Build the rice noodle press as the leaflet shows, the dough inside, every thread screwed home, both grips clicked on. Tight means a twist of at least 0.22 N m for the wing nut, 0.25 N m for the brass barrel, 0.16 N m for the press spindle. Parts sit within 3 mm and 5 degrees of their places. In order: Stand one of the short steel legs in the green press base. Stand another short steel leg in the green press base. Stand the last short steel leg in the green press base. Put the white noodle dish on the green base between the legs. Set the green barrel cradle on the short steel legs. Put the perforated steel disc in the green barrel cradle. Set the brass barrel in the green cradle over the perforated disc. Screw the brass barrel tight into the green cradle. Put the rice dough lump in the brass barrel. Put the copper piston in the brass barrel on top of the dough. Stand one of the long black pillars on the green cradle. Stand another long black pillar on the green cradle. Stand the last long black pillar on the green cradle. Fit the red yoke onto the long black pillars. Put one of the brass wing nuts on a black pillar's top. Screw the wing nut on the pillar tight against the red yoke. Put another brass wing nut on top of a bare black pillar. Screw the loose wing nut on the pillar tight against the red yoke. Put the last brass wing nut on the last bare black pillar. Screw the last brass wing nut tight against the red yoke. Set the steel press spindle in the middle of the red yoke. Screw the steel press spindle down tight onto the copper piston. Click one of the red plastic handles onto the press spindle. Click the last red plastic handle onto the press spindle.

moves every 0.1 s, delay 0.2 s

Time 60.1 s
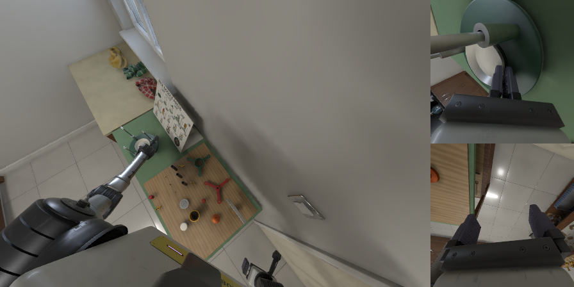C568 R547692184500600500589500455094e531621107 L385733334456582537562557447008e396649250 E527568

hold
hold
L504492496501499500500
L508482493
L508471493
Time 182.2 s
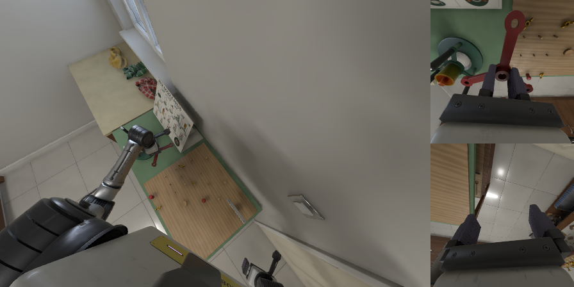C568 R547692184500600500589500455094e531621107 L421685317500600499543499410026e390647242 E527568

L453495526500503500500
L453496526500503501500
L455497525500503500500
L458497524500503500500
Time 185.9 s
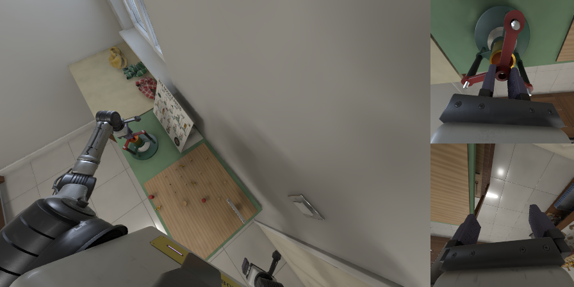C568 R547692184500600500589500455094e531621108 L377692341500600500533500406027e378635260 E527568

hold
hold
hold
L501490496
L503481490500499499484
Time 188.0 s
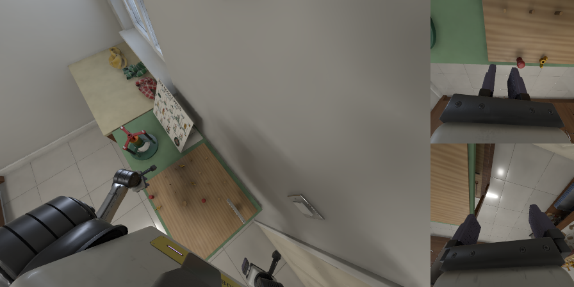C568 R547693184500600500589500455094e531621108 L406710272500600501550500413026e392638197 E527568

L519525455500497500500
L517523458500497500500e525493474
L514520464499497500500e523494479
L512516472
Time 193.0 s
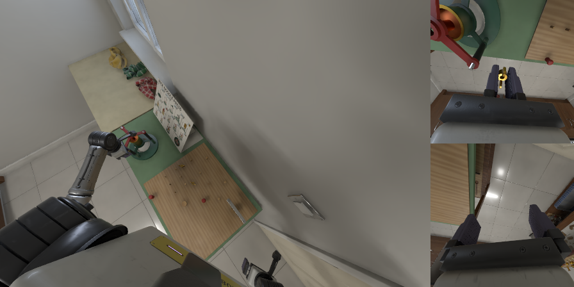C568 R547692184500600500589500455094e531621107 L383685313500600500558500418016e378638232 E527568

L476498550
L476498548
L478498544e505489546
L482498537
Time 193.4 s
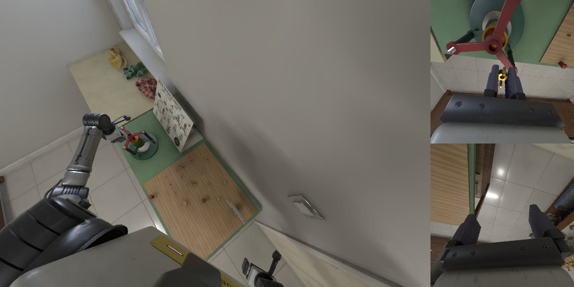C568 R547692184500600500589500455094e531621107 L372684334500600500558499418016e375634253 E527568

L486499529
L490500520
L494500512
L498500505
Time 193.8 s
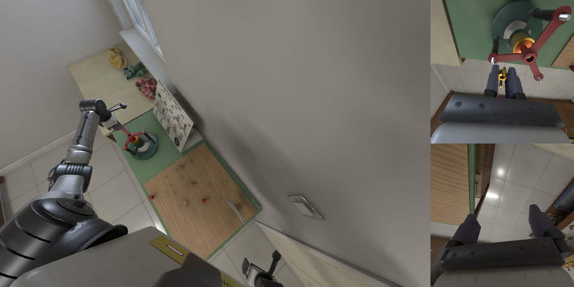C568 R547692184500600500589500455094e531621107 L364683351500600500558500418016e377629270 E527568

L499500501
hold
hold
hold
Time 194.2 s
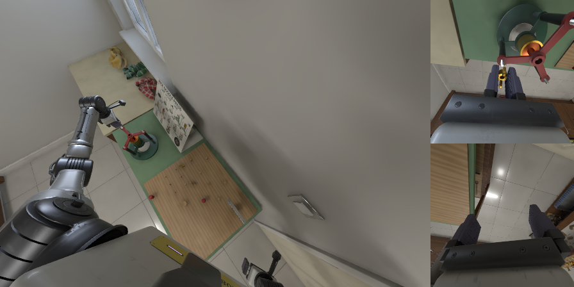C568 R547692184500600500589500455094e531621107 L362683354500600500558500418016e378628274 E527568

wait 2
L500507501
L500513501500500499500
L501514500
L500511500
L500509500
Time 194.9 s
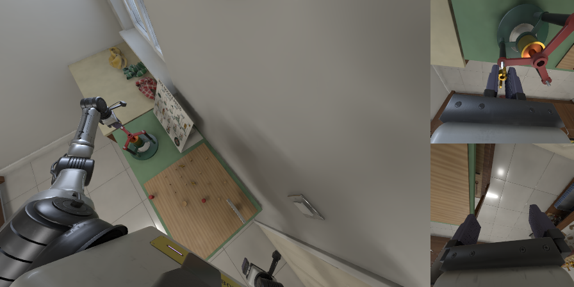C568 R547692184500600500589500455094e531621107 L362685354500600500558500418016e379628275 E527568

L500507500
hold
hold
hold
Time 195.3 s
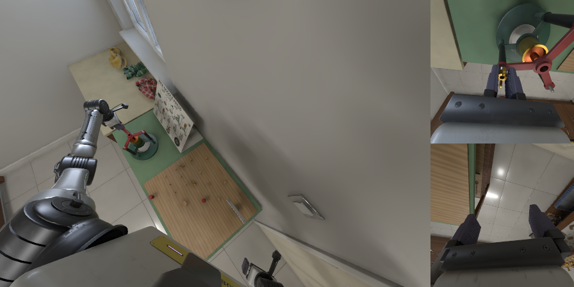C568 R547692184500600500589500455094e531621107 L362690354501600500558500418016e380629275 E527568

L500500501
hold
hold
L500502501
L500504501500500501500
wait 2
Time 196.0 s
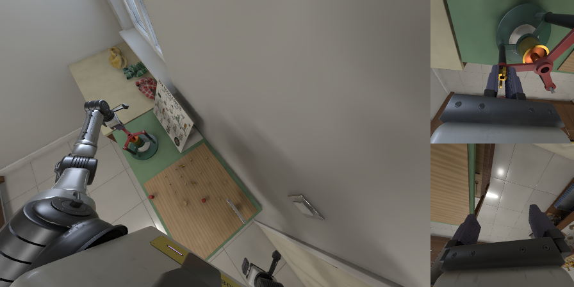C568 R547692183500600500589500455094e531621108 L362690354501600500558500418016e380629276 E527568

L500500501
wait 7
L500500500500500500510
hold
hold
hold
hold
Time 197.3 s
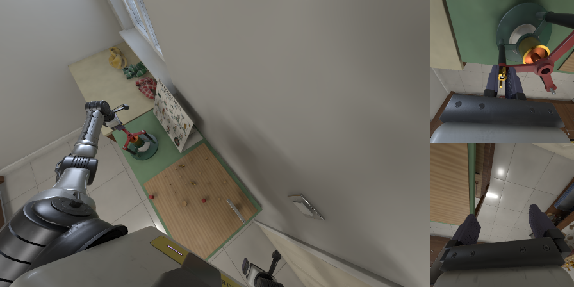C568 R547692184500600500589500455094e531621108 L362691354500600500558500418016e380629276 E527568

L500500500
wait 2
L500490501
L500481501501497500500
L499483501501484500500
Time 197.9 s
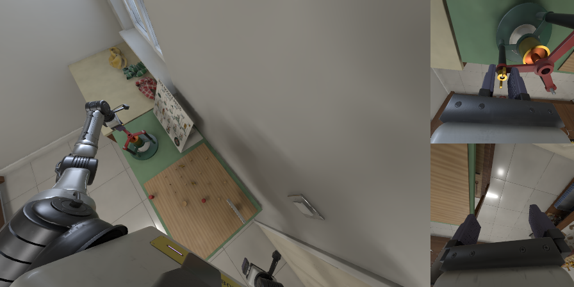C568 R547692184500600500589500455094e531621107 L362691354500600500558500418026e380629276 E527568

L499492500500472500526
L501497500500465500500
L500497500500463500500
L500498500500463500500
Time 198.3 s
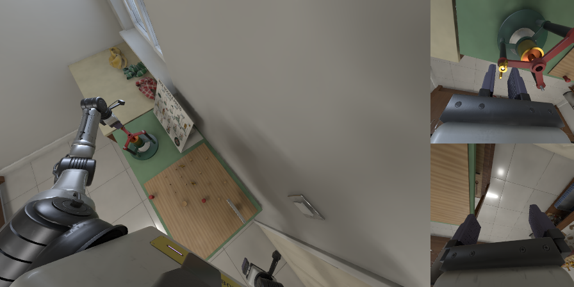C568 R547693184500600500589500455094e531621107 L362685354500600500574500433026e380629275 E527568

L500499501500463500500
L501499500500463501500
L500499500500463501500
L500499500500465500500
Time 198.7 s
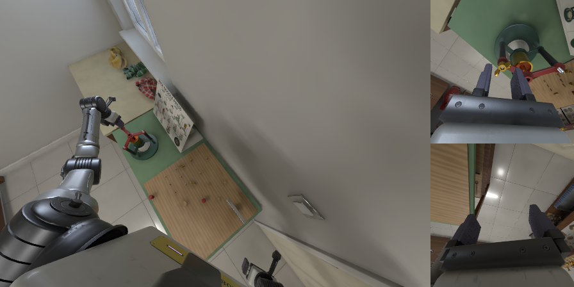C568 R547692184500600500589500455094e531621107 L362684354500600500598500482043e384632275 E527568

L500500500500467500500
L500500500500473500500
L500500500500479500500
L500499500500485500500
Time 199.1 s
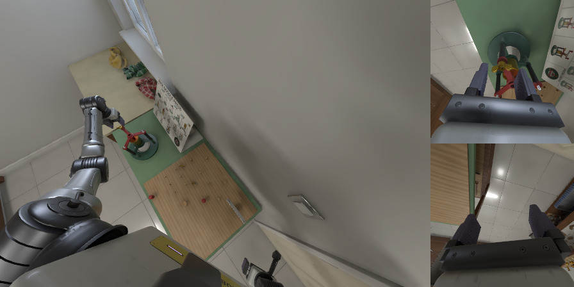C568 R547692184500600500589500455094e531621107 L362683354500600500594500534052e388635277 E527568

L500500500500490500500
hold
L500500500
hold
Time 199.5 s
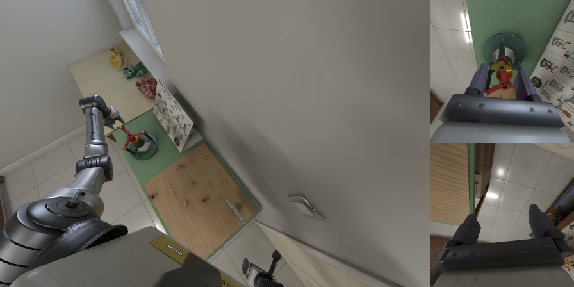C568 R547692184500600500589500455094e531621107 L362683354500600500583500556052e391636277 E527568

hold
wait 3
L500506500500499500500
L500511499
L501513499500499500500
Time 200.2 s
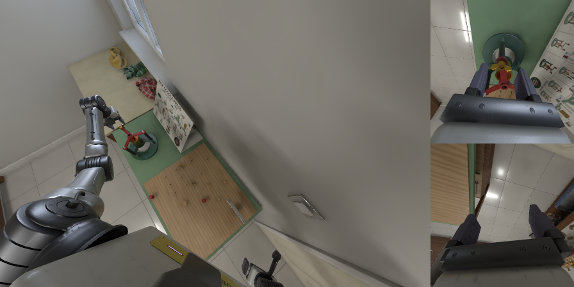C568 R547692184500600500589500455094e531621107 L362683354500600500583500556052e391636277 E527568

L500513499500499500500
L500511500500499500500
L500507500
L500503500500499500500
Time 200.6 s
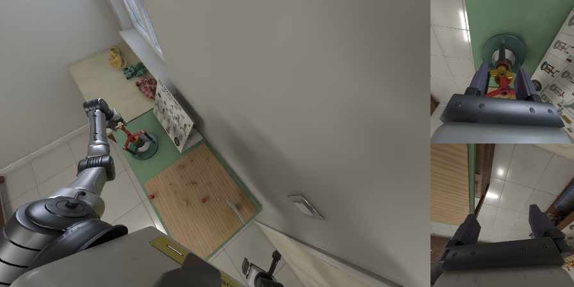C568 R547692184500600500589500455094e531621108 L362689354500600500582500558052e392637278 E527568

L500501500
hold
L500500500500500500474
hold
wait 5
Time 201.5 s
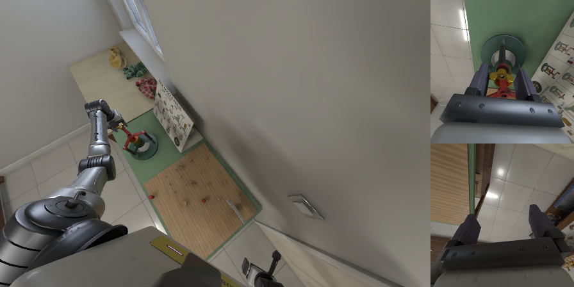C568 R547692184500600500589500455094e531621107 L362690354500600500581500558052e392637278 E527568

hold
hold
hold
L501500501500504500500
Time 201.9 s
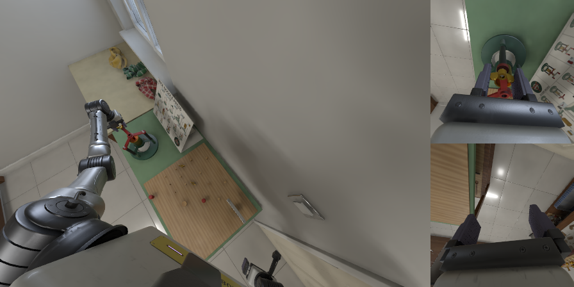C568 R547692184500600500589500455094e531621108 L362690354500600500581500558041e392637278 E527568

L501500501500523500500
L501500501500544500500
L500500501500554500500
L500500501500555500500
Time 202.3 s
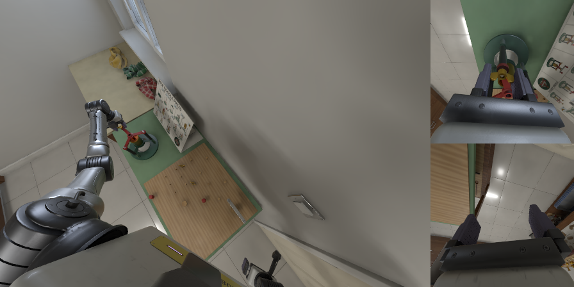C568 R547692183500600500589500455094e531621108 L362690354500600500592500538041e391636278 E527568

L500500501500555500500
L500500501500555500500
L500500501500555499500e489492499
L500500501500555499500
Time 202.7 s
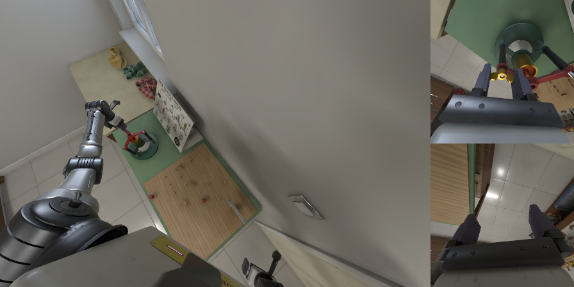C568 R547692183500600500589500455094e531621108 L362690354499600500591501459041e384632276 E527568

L500500501500555500500
L500500501500555500500
L500500501500556500500
L500500501500556500500
